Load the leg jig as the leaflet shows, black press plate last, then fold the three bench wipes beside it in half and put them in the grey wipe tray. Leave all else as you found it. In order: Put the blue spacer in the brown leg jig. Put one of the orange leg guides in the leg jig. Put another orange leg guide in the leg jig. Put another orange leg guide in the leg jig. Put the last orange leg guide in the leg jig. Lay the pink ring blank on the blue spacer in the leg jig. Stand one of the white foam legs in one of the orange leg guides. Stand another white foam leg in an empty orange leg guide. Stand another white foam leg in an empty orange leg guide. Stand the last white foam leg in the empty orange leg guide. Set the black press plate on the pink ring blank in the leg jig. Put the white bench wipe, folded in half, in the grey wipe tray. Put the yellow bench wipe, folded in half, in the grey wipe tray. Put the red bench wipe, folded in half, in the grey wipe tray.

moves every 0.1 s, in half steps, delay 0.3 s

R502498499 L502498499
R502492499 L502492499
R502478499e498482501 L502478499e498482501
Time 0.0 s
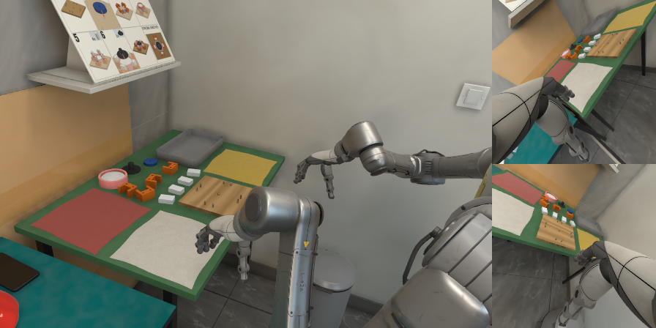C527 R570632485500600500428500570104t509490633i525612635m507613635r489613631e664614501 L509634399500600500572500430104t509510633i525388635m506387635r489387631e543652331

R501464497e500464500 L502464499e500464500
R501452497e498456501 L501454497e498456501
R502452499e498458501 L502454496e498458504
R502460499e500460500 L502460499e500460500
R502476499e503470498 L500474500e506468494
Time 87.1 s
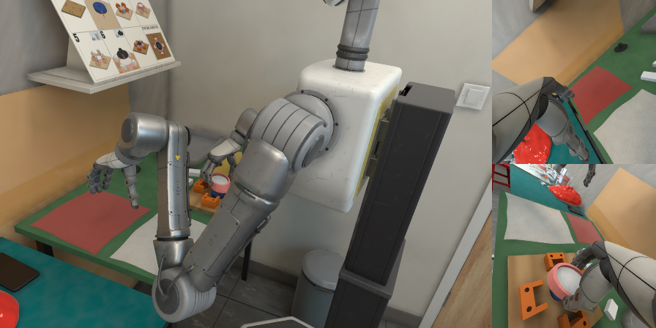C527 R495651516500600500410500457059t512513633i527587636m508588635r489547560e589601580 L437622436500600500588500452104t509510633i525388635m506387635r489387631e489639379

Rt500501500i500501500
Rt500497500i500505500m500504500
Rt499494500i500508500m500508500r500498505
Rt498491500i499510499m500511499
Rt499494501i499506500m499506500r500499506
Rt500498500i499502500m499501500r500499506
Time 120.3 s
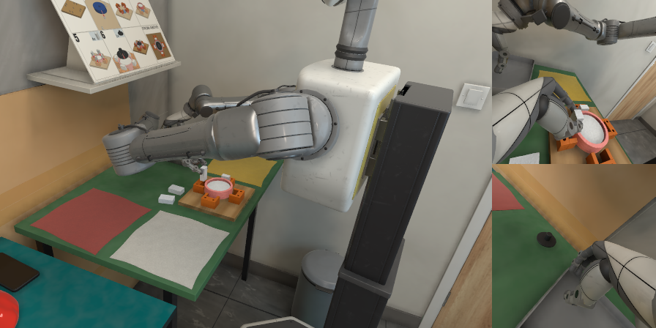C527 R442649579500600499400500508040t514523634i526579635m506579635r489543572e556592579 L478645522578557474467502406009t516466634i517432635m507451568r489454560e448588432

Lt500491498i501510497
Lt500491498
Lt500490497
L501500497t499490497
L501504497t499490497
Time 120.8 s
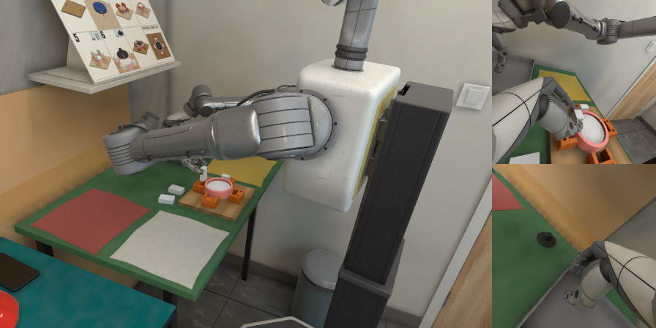C527 R442649579500600499400500508040t514523634i526579635m506579635r489543572e556592579 L478645522578557474467502406008t516466634i517432635m507451568r489454560e447588433

L501506497t499490497
L501506497t499490497
L502504496t499491497
L504502495t499491497
L506500494t499491497
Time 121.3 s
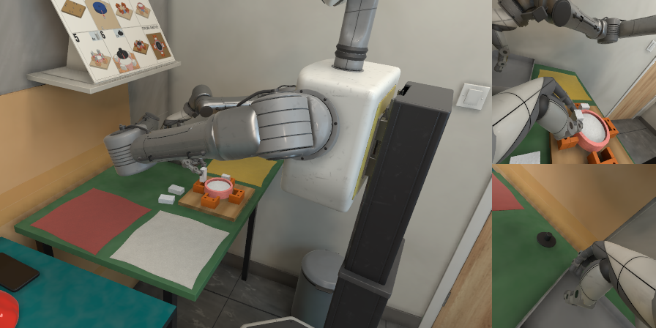C527 R442649579500600499400500508040t514523634i526579635m506579635r489543572e556592579 L478647522578557474467502406008t516466634i517432635m507451568r489454560e448588433

L507498496t499490498
Lt499490498
L501498497t499490498
Lt499490497
L501502497t499490497
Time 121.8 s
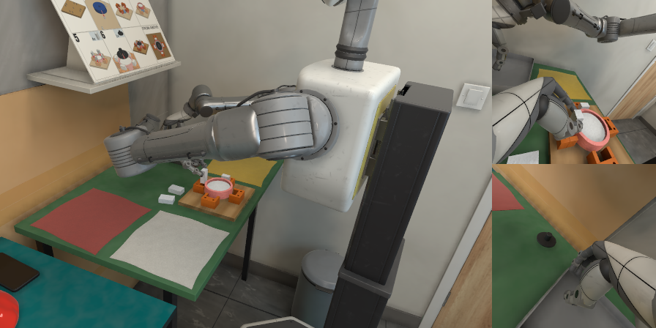C527 R442649579500600499400500508040t514523634i526579635m506579635r489543572e556592579 L479647522578557474467502406008t516466634i517432635m507451568r489454560e448589433

L502504496t499490497
L502506496t499490497
L501506497t499490497
L501508497t499490497
L501508497t499491497
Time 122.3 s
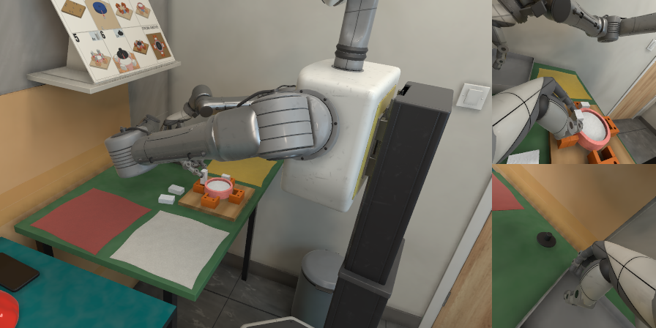C527 R442649579500600499400500508040t514523634i526579635m506579635r489543572e556592579 L479648522578557474467502406008t516466634i517432635m507451568r489454560e449590433

L503508498t499491497
L503506498t499490497
L501506497t499490497
L499508496t499490497
L501508497t499490497
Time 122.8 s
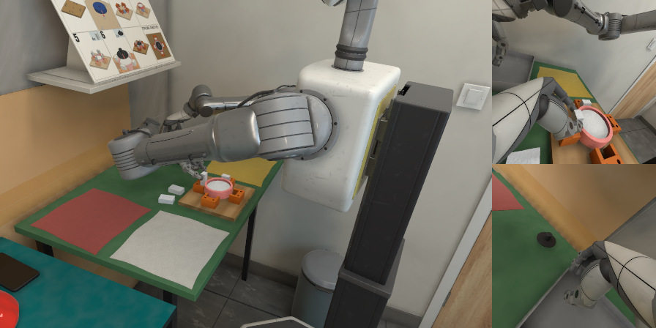C527 R442649579500600499400500508040t514523634i526579635m506579635r489543572e556592579 L479651522578557474467502406008t516466634i517432635m507451568r489454560e450591434

L501508497t499490497
L502508496t499491497
L502508496t499491497
L502508496t499491498
L502506496t499490498
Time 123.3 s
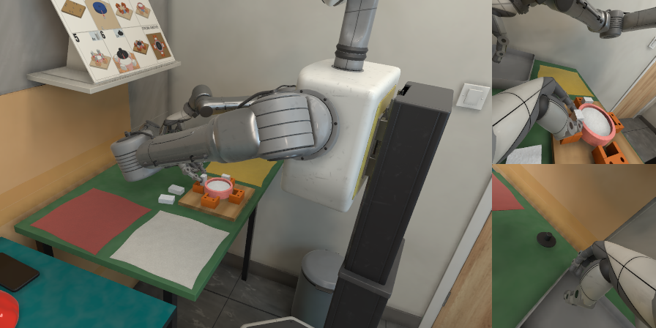C527 R442649579500600499400500508040t514523634i526579635m506579635r489543572e556592579 L479654522578557474467502406008t516466634i517432635m507451568r489454560e451593435

Lt499490498
Lt499490497
Lt499490497
Lt499490497
Lt499490497
Lt498490497
Lt499495499i500505499
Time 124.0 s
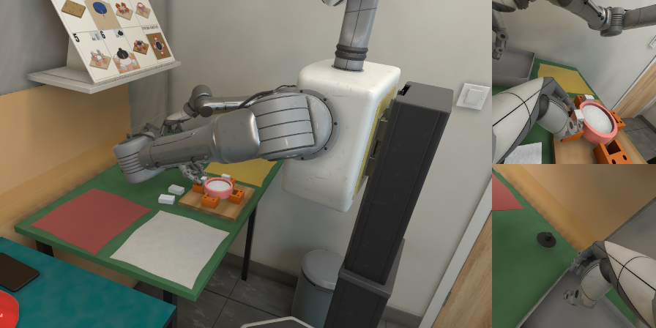C527 R442649579500600499400500508040t514523634i526579635m506579635r489543572e556592579 L479656522578557474467502406008t516466634i517432635m507451568r489454560e452594435

Lt500501500i500501500
Li500499500
hold
Lt500500499i500499500
Lt500501500i500499500
Lt499505500i500496500m500500501r500500501
Lt499508500i500492500m500501505r500502505
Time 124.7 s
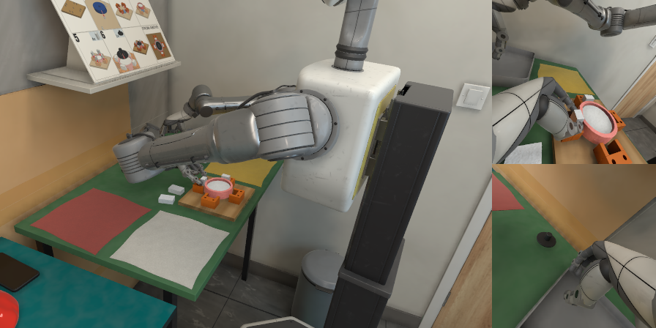C527 R442649579500600499400500508040t514523634i526579635m506579635r489543572e556592579 L479656522578557474467502406011t515468634i517431635m507451568r489454560e452594435

Lt499507500m500502508r500501506
Lt499503500i499497500m500502508r500501506
Lm499500506r500501506
Lm499500504
Lr500501503
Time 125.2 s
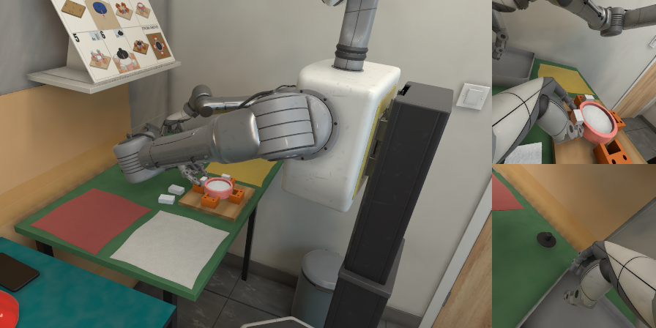C527 R442649579500600499400500508040t514523634i526579635m506579635r489543572e556592579 L479656522578557474467502406022t514476634i517423635m507452573r489455564e452594435

hold
hold
L501476497t500501500i500499500
L501458497501498502500e482474490
L498456497505500511500
L492466495508500523500m500500501
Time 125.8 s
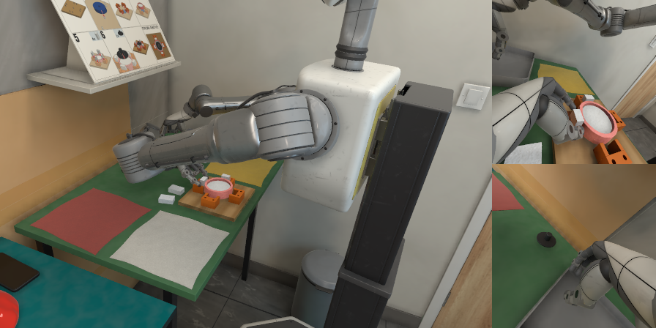C527 R442649579500600499400500508040t514523634i526579635m506579635r489543572e556592579 L479656522578557474467502406022t514476634i516422635m506453579r489457571e452594435

L491476494510500529500
L490482492511500531500
L490488492511500531500
L491492494512498533500e476454482
L491494494512498533500e480452487
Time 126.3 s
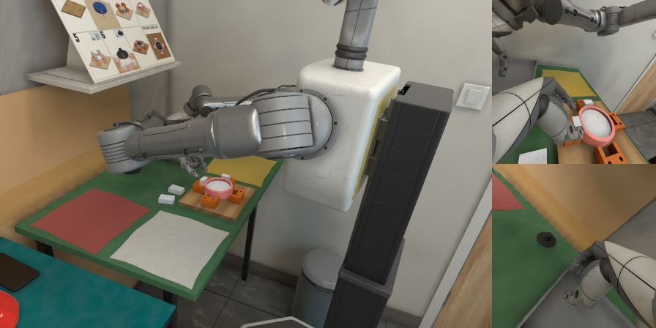C527 R442649579500600499400500508040t514523634i526579635m506579635r489543572e556592579 L477647522568569477467501406024t514477634i516421635m506454580r489457571e444584429

L491494494512500533500e483452489
L491494494512500533500
L491496494512500533500
L491498494511500531500
L490502492511500531500
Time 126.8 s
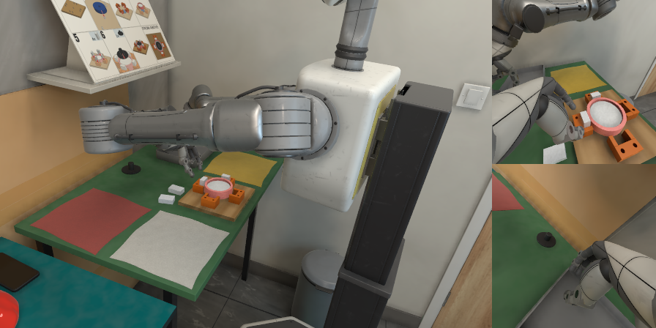C527 R442649579500600499400500508040t514523634i526579635m506579635r489543572e556592579 L473647521544589486467501406024t514477634i516421635m506454580r489457571e438571423

L492502491512500533500
L495502492512500533500
L495506492512500533500e497522481
L493510493512500533500
L493510493512500533500
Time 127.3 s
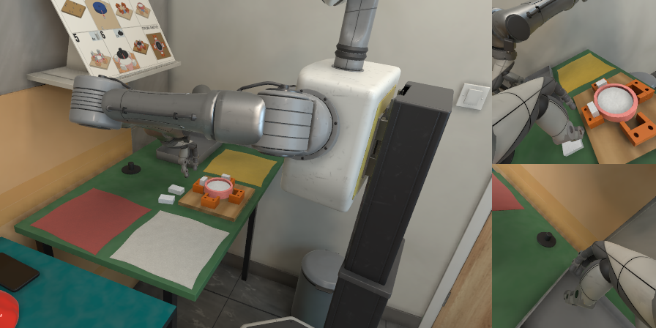C527 R442649579500600499400500508040t514523634i526579635m506579635r489543572e556592579 L469647520516599495467501406024t514477634i516421635m506454580r489457571e436558422

L491510494512500533500
L491510494512500533500
L491512494512500533500
L491514494512500533500
L492520495512500533500
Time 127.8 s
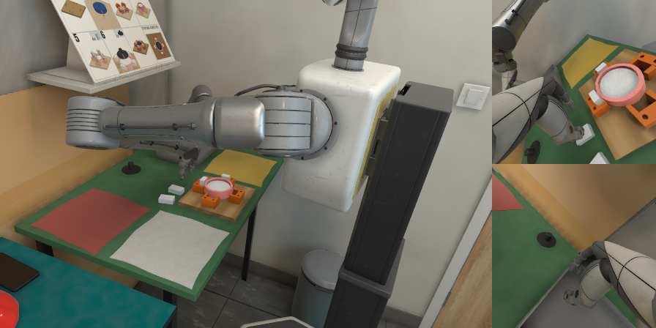C527 R442649579500600499400500508040t514523634i526579635m506579635r489543572e556592579 L465649519485599505467500406024t514477634i516421635m506454580r489457571e435569415

L494526494511500528500
L495532496507500522500
L495534496503500512500e514536500
L501532497e510526501
L501520497501500502500e506516498
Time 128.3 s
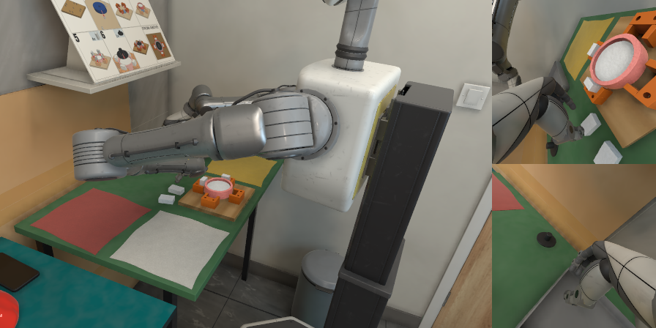C527 R442649579500600499400500508040t514523634i526579635m506579635r489543572e556592579 L462654519458589515467500406024t514477634i516421635m506454580r489457571e439584411

Le503504501
hold
hold
hold
hold
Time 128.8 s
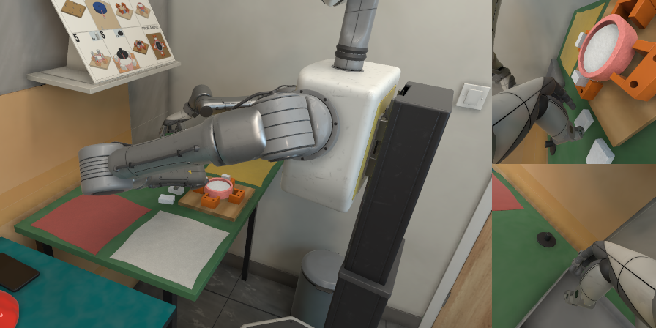C527 R442649579500600499400500508040t514523634i526579635m506579635r489543572e556592579 L461661519453587516467500406024t514477634i516421635m506454580r489457571e441590411

L501502497
L502506499
L502508499
L501508497
L501508497
L501508497
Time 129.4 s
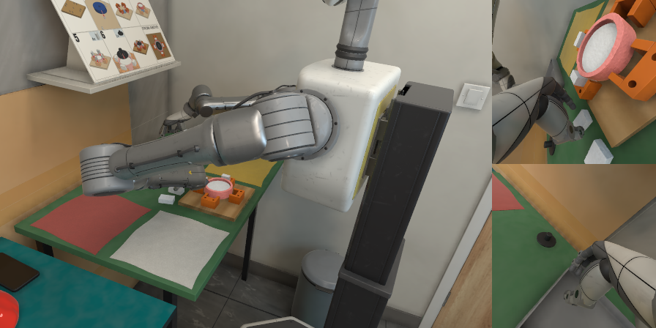C527 R442649579500600499400500508040t514523634i526579635m506579635r489543572e556592579 L461662519453587516467500406024t514477634i516421635m506454580r489457571e442591411

L502506499
L502506499
L501508497
L501508497
L502508499
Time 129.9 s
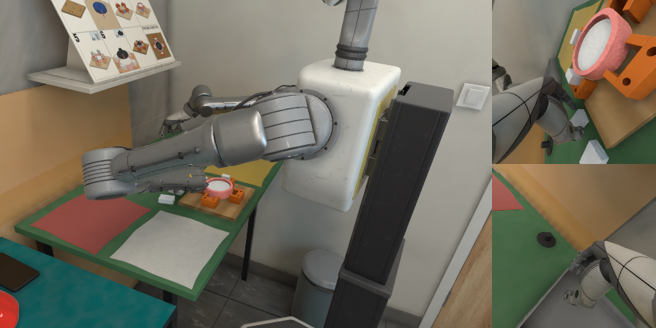C527 R442649579500600499400500508040t514523634i526579635m506579635r489543572e556592579 L461664519453587516467500406024t514477634i516421635m506454580r489457571e443593410

L502508499
hold
hold
hold
Lt500497500i500504500
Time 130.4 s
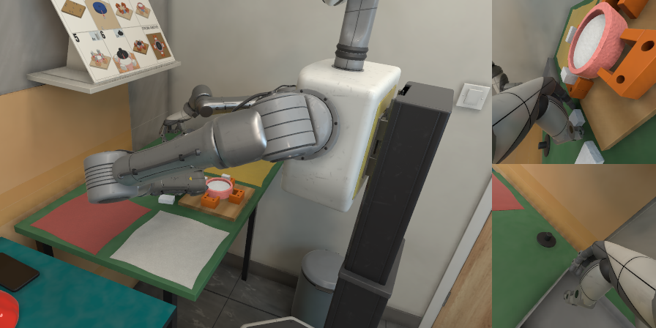C527 R442649579500600499400500508040t514523634i526579635m506579635r489543572e556592579 L461667519453587516467500406024t514477634i516421635m506454580r489457571e444595410

L501498497t501496500i500505500
Li500505500
Lt501497500i500505500
Lt501497500i500505500
Li500505500
Lt501497500i500503500
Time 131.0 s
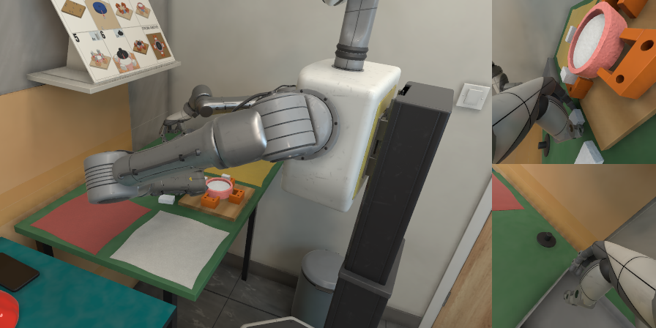C527 R442649579500600499400500508040t514523634i526579635m506579635r489543572e556592579 L461667519453587516467500406018t515473634i516425636m506454580r489457571e444595410

Li500504499
Lt500493499i501508498m500500497r500500498
Lt501490497i502512496r500500497
Lt500490497m500500496r500500497
Lt501488497i501511497m500500497r500500497
Lt501488498m500500497r500500497
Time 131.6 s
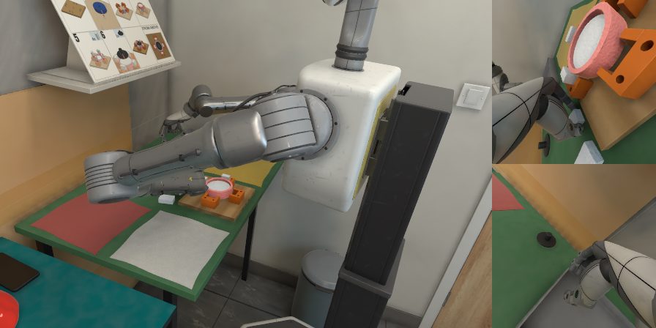C527 R442649579500600499400500508040t514523634i526579635m506579635r489543572e556592579 L461667519453587516467500406014t515471634i516429636m507454579r489457570e444595410

Lt500493499i500506499m500500497r500500497
Lt500497500i500503500m500500497r500499497
Lt500497499m500500497
Lt500497499m500499498r500498499
L501488497t500495499i501505499r500499500
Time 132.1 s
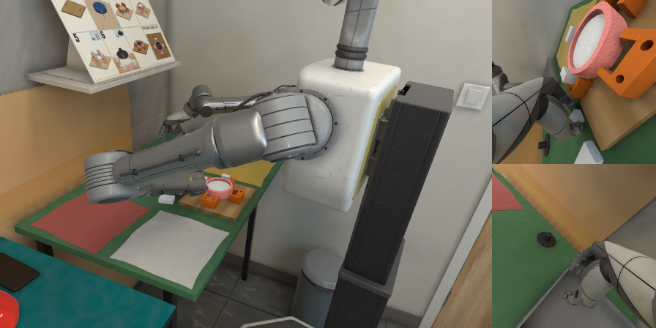C527 R442649579500600499400500508040t514523634i526579635m506579635r489543572e556592579 L461667519453587516467500406010t515469634i517432635m507453575r489456566e444595410

L501468497
L502448496502498499500
L504432495504496495500e478454500
L506434494505492490500e481462493
L511452491509486480500t500495499i500506499m500500501
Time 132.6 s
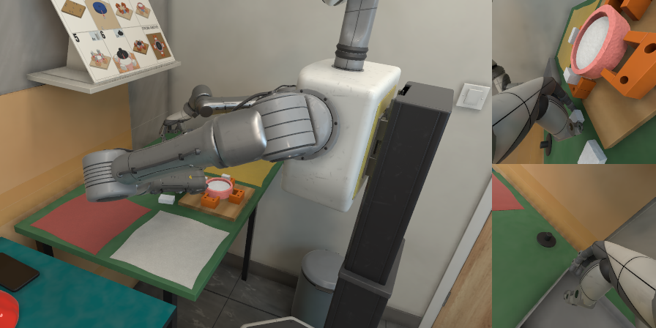C527 R442649579500600499400500508040t514523634i526579635m506579635r489543572e556592579 L461664519453587516467500406011t515469634i517431635m507452571r489455563e443593410

L513470487511480476500t500493498i501507498
L515478486512480475500t500495499i501506499
L515484486512480475500t500495499
L513486487512480475500t500494498i500507498m500500499
L513486487512480475500t500492498r500500499
